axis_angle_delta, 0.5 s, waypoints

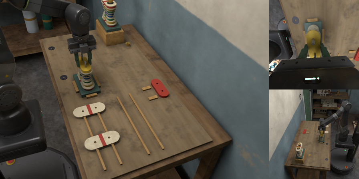R 399 93 144, 0 0 -100, 100 4 0, 42. Camera 250 -843 823, 29 69 -67, 93 -36 4

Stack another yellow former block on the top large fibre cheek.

position: 0.0 0.0 0.0; rotation: 0.03 -0.11 0.99 0.4; gripper: 5.6
